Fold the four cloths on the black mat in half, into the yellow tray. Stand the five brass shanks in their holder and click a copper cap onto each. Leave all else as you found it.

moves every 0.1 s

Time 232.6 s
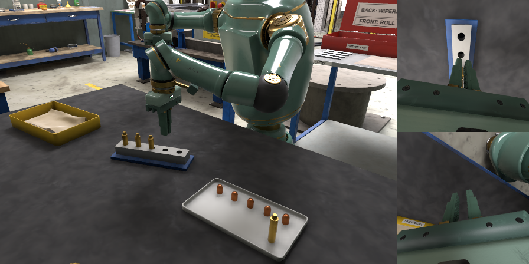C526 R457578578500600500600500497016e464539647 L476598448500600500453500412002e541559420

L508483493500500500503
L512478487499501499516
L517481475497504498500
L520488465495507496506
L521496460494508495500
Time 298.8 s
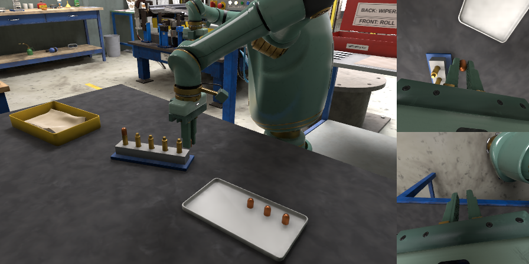C526 R496578611500600500587500452016e534540670 L492596425501600500454500411015e555504409

L472499522
L472500522e476527492
L471500522e476534492
L471500523e475542493
L472500523e475562494
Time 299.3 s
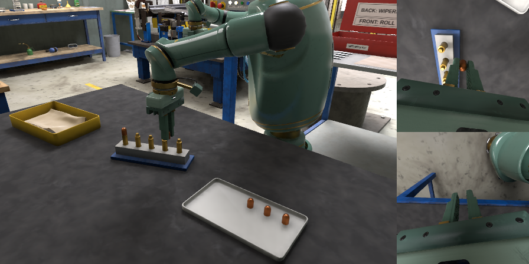C526 R496578611500600500587500452016e534540670 L477596437501600500454500411015e541519406

L473500521e477587499
L474501519e472586510
L472500520
L471500523
L471500523
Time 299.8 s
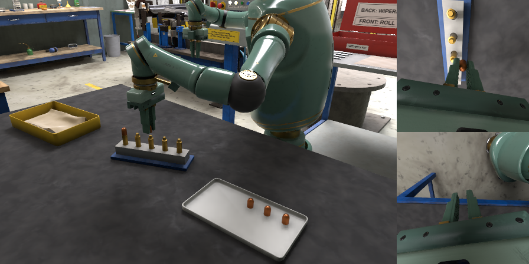C526 R496578611500600500587500452016e534540670 L463596448501600500454500411015e526555411

L472500522500500501500
L478502518
L485506513
L493508506
L498507502
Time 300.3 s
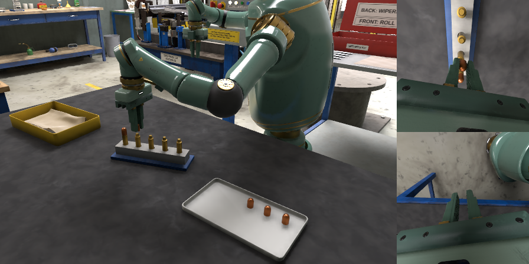C526 R496578611500600500587500452016e534540670 L454599454500600500454500411015e515561419

L500503500
L500501500
hold
hold
L500500502
L500502504
